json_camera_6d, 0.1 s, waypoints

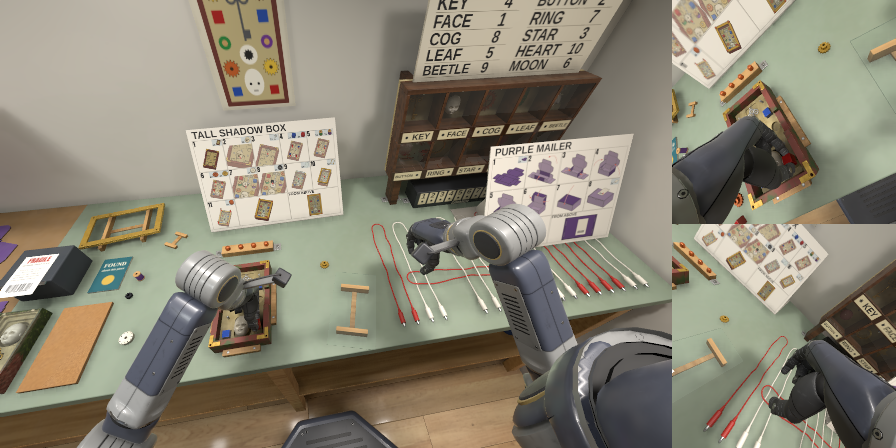R 181 77 575, 0 68 74, -31 -70 64, 24, tips 15 19 124, 15 74 125, 7 43 74, -10 40 66, -21 39 59. L -181 217 582, 6 90 44, 17 42 -89, 3, tips 15 -35 124, 15 -61 125, 7 -45 62, -10 -42 56, -22 -42 51. Base. Camera 619, 0 -68 -74
{"right": {"position": [0.181, 0.077, 0.575], "rotation": [-0.952, 0.227, -0.205, -0.306, -0.701, 0.644], "gripper": 0.024, "thumb": [0.015, 0.019, 0.124], "index": [0.015, 0.074, 0.125], "middle": [0.007, 0.043, 0.074], "ring": [-0.010, 0.040, 0.066], "little": [-0.021, 0.039, 0.059]}, "left": {"position": [-0.181, 0.217, 0.582], "rotation": [0.984, -0.124, 0.126, 0.167, 0.422, -0.891], "gripper": 0.003, "thumb": [0.015, -0.035, 0.124], "index": [0.015, -0.061, 0.125], "middle": [0.007, -0.045, 0.062], "ring": [-0.010, -0.042, 0.056], "little": [-0.022, -0.042, 0.051]}, "base": [0.000, 0.000, 0.000]}

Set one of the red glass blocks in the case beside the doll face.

{"right": {"position": [0.180, 0.077, 0.575], "rotation": [-0.952, 0.227, -0.205, -0.306, -0.701, 0.644], "gripper": 0.024, "thumb": [0.015, 0.020, 0.124], "index": [0.015, 0.073, 0.125], "middle": [0.007, 0.043, 0.074], "ring": [-0.010, 0.040, 0.066], "little": [-0.021, 0.039, 0.059]}, "left": {"position": [-0.180, 0.220, 0.583], "rotation": [0.984, -0.124, 0.125, 0.167, 0.421, -0.891], "gripper": 0.000, "thumb": [0.017, -0.045, 0.121], "index": [0.017, -0.050, 0.122], "middle": [0.007, -0.045, 0.062], "ring": [-0.011, -0.042, 0.056], "little": [-0.021, -0.041, 0.052]}, "base": [0.001, 0.000, -0.001]}
